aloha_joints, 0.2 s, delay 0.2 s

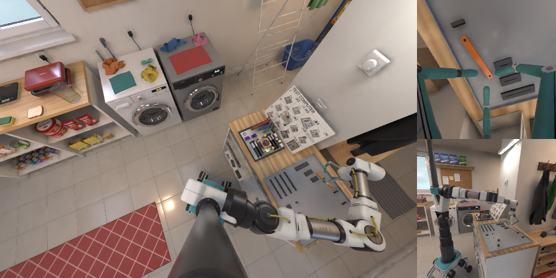R joints 75 82 -89 76 94 -75 -96, 437 -710 42, 0 5 -100, 3 100 5, 41, tips 0 -27 169, 23 13 171, -23 13 171. Torso joints 424. Base. Camera 34 7 1064, 34 14 -93, 37 -93 -1
[1.307, 1.433, -1.559, 1.318, 1.644, -1.309, -1.668, 0.23, 0.000, -0.027, 0.169, 0.023, 0.013, 0.171, -0.023, 0.013, 0.171, 0.424, 0.000, 0.000, 0.000]

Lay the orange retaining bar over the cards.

[1.295, 1.436, -1.554, 1.270, 1.612, -1.298, -1.755, 0.17, 0.000, -0.022, 0.165, 0.016, 0.009, 0.164, -0.016, 0.009, 0.164, 0.424, 0.000, 0.000, 0.000]
